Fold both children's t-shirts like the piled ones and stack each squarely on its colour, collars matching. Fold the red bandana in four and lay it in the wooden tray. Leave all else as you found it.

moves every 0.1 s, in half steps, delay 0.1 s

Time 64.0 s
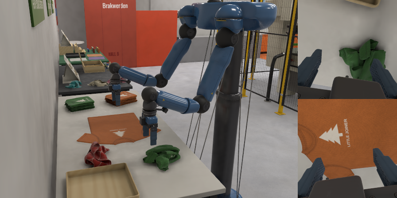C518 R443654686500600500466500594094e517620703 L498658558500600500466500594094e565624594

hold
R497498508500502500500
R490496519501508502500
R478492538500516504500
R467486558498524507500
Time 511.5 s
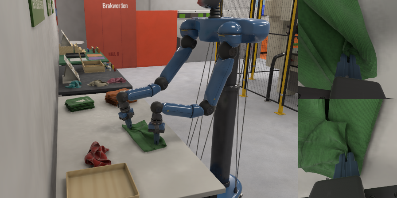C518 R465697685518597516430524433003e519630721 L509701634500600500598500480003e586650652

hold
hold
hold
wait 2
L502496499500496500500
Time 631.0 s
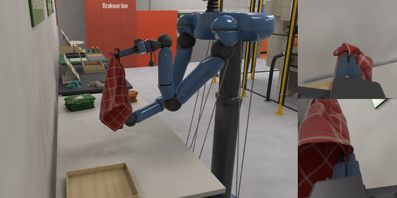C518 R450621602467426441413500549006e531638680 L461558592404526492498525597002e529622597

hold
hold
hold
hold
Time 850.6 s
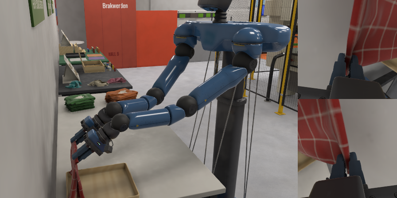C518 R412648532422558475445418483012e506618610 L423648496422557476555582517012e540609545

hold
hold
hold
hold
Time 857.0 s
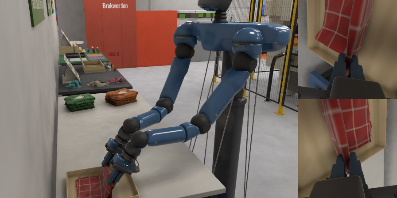C518 R444685543446583484421444476012e519636620 L456686507446582483579557524011e558634553

R522524507505500485500 L522524507505500485500
R519522505505500485500 L520522507505500485500
R519522505504500483500 L519522505504500483500
R517520506504500481500 L517520506504500483500
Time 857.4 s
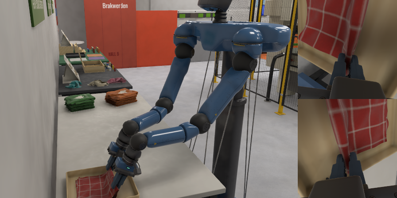C518 R449691544455588487416453474012e519635619 L460691508455588486584547526011e558633553

R517520506505500481500 L517518506506500483500
R515518505506500483500 L515518505505500481500
R514516503506500483500 L512516504505500481500
R512514504504500483500 L512514504504500483500
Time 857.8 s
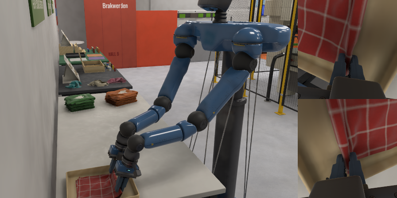C518 R453695545468594490410466472012e516632617 L464695509468594490590534528011e554629551

R508508503504500488500 L510510503504500488500
R506506504503500492500 L505504502503500492500
R503502501500500496500
hold
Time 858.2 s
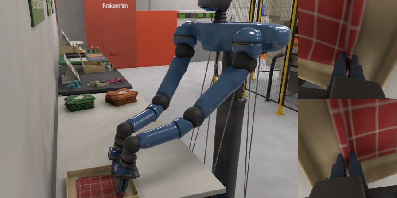C518 R455698546477597493407476471012e513628615 L466698510477597493593524529011e549623549

hold
hold
R501500502501500502510 L503500501500500500510
R503500501501500502516 L503500501500500500517
R504500500500498500500 L504500500
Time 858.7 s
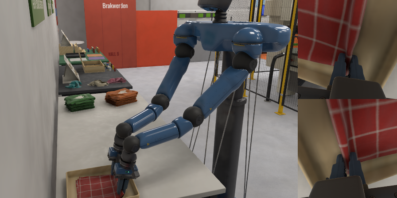C518 R455698546477597493407476472012e513628615 L466698510477597493593524529011e549623549

R507498502501498497500 L507500502501500497500
R508498503500500496500 L508500503
R507498502500500496500 L507498502500500496500
R505500502 L507500502
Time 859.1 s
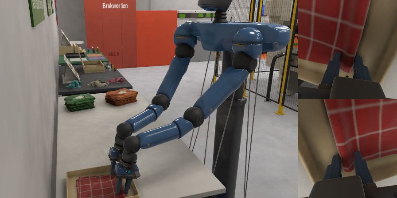C518 R456698546479597493407478471028e514629615 L467698510478597493593523529028e550624549

R504498500501500497500 L503498501
R505498502 L505500502501500497500
R505498502 L505496502
R507496502 L507494502
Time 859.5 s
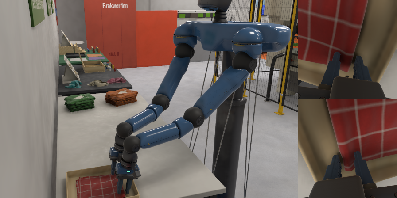C518 R457698546481598494407480471028e514629615 L468698511481598494594520529028e550624549

R507492502499500498500 L507494502
R505486502 L505486502
R503478503500500500500 L505478502
R504470500501500502500 L503470503501500502500
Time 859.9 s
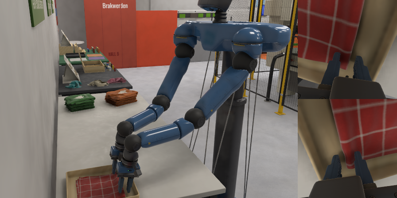C518 R458696547481598494406480471028e514630616 L469696511481598494594520529028e551626550

R505466502499500503503 L503466501499500503503
R505462502498500505500 L504462500498500505500
R507458502499500509505 L507458502497500510505
R510452503498500511500 L508452503497500510500
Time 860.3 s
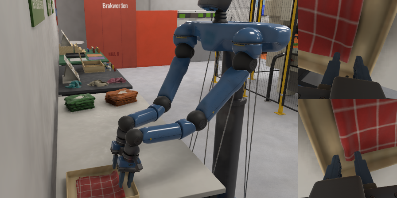C518 R459689547479598493407478471028e516632618 L470689511479597493593522529028e554630551

R510448503497500510507 L510448505497500510507
R510450505497500510500 L512448504498500511500
R512452504496500512504 L514454503496500512504
R517456504495500515500 L515456505494500513500
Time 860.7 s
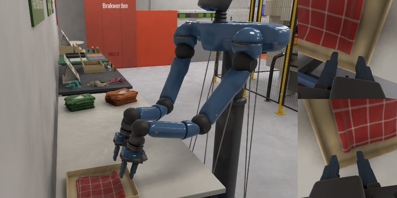C518 R461678548471595491409470471035e520636620 L472678512471595491591531528036e560635554

R519456505496502517504 L520456507495500515504
R524458508496502517500 L524458508496500517500
R526462507495500515500 L524464508497500514500
R520474507497500510500 L519474505497500510500
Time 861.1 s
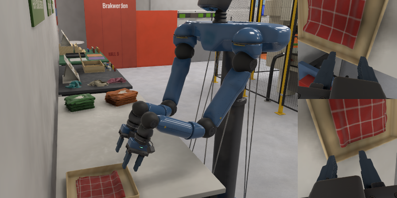C518 R465668549460591488413458473043e525640623 L477668513460591487587542527044e567641557

R512484504498500507500 L512482504498500507500
R505492502 L505492502
hold
hold
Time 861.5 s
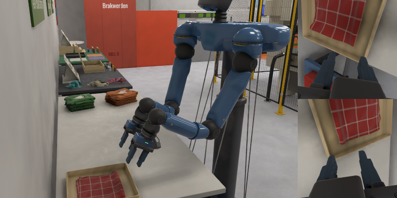C518 R469664550455588486416453474043e529642625 L480664514455588486584547526044e571644558

hold
B500500499
B500500493
B500500481
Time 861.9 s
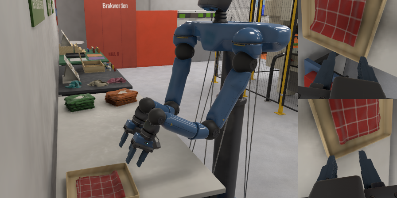C518 R468664550455588486416453474043e528642625 L479664515455588486584547526044e571644558

B500499467
B500499455
L499500503 B499499445
B499500437
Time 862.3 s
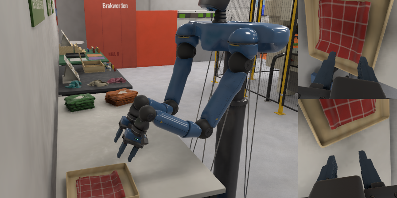C518 R459664566454588491413453484043e528642631 L466664529454588492587547516044e563644561

B499500430
B500500427
B500499426
B500499428
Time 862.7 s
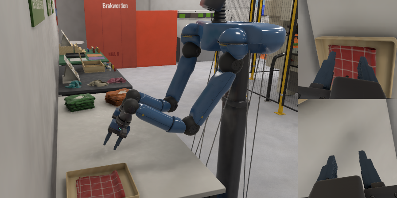C518 R448664597453588501412453503043e528642646 L447664560453588501588547498044e549644570

B499499432
B499500439
B500500448
B500500459
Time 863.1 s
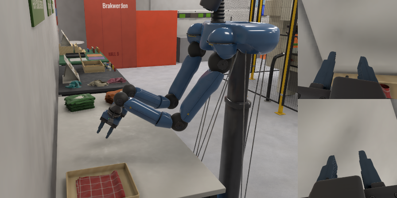C518 R443664628454588510414453520043e532642661 L434665592454588511586547480044e536644582

B500499472
B500500486
hold
hold
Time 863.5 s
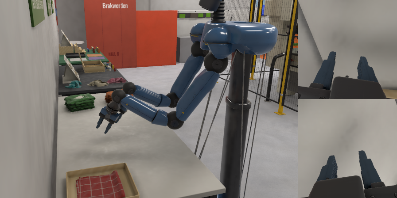C518 R443664639455588514416453526043e534642667 L432664604455588514584547474044e531644588

L502498495
L505498485500498500500
L510500470500496500497
L519500443500494500500
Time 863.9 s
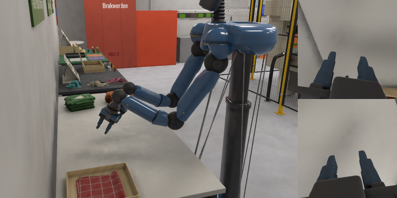C518 R443664639455588514416453526043e534642667 L432664601455588513585547475044e532644587

L527500419500492500500
L526500406501490502500
L525502404501490502500
L522502408498490501500
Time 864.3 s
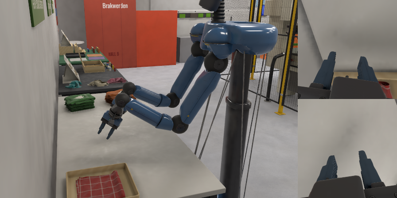C518 R443664639455588514416453526043e534642667 L438664583453588511586548481044e537647582

L519502411498488501500
L516502413500488500489
L514502413500490500487
L512502414499490503500
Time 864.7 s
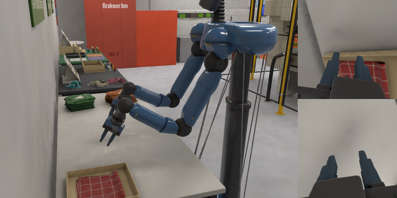C518 R443664639455588514416453526043e534642667 L442665564452587507587548488028e540648576

L509504417499488503497
L507504422500488500500
L503502424500490500496
L501504425499490503500
